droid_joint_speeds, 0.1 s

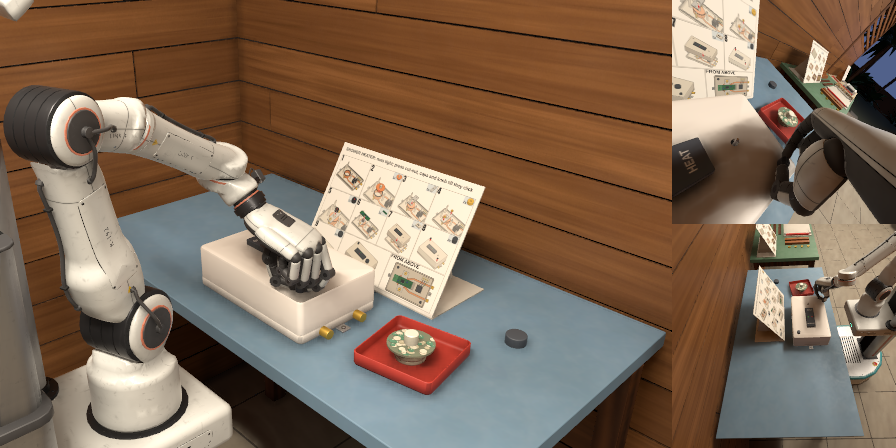R joints -20 -20 141 -67 76 86, 413 -27 101, 3 -6 -100, 42 -90 6, 4, tips 25 48 154, 25 83 156, 9 64 90, -14 60 80, -31 59 72. Torso joints 441. Base. Camera -384 -929 787, 64 65 -41, 72 -70 2

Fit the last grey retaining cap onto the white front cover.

[0.02, 0.02, 0.02, 0.00, -0.05, 0.04, 1.00, 0.001, 0.011, -0.010, 0.000, -0.002, -0.013, 0.000, 0.000, 0.000, 0.000, 0.000, 0.000, 0.000, 0.000, 0.000, 0.000, 0.000, 0.000, 0.00]
